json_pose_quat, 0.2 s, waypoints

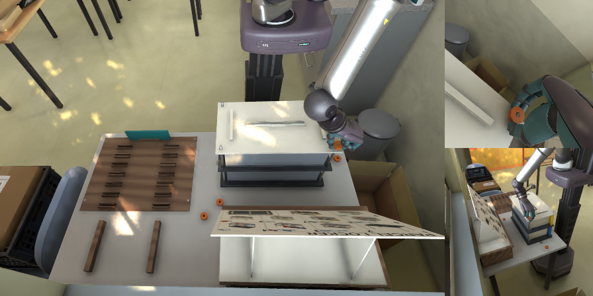R 413 187 253, -1 0 -100, -14 99 0, 20, tips 15 28 124, 23 63 125, 6 64 125, -10 40 59, -21 40 53. Base. Camera 887 -115 917, -57 -7 -82, -3 100 -6
{"arm": {"position": [0.413, 0.187, 0.253], "rotation": [0.004, 0.068, -0.998, 0.002], "gripper": 0.020, "thumb": [0.015, 0.028, 0.124], "index": [0.023, 0.063, 0.125], "middle": [0.006, 0.064, 0.125], "ring": [-0.010, 0.040, 0.059], "little": [-0.021, 0.040, 0.053]}, "base": [0.000, 0.000, 0.000]}

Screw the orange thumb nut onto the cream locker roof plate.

{"arm": {"position": [0.413, 0.188, 0.254], "rotation": [0.000, -0.240, -0.971, 0.001], "gripper": 0.005, "thumb": [0.017, 0.049, 0.118], "index": [0.022, 0.056, 0.123], "middle": [0.005, 0.055, 0.121], "ring": [-0.010, 0.041, 0.057], "little": [-0.021, 0.041, 0.051]}}
